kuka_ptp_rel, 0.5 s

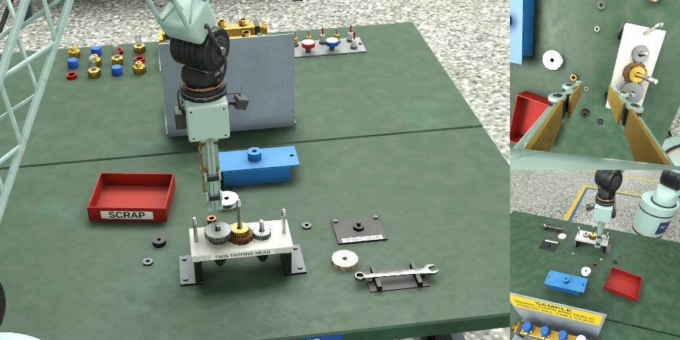R joints 76 34 119 0 26 49, 196 -640 140, 1 -1 -100, -82 57 -1, 57. Torso joints 156. Base. Camera -879 233 1137, 60 -56 -57, -69 -72 -3

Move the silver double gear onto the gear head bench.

PTP_REL {A1 4.93, A2 -2.94, A3 7.01, A4 0.24, A5 -4.11, A6 -7.15}
GRIP(68.6)
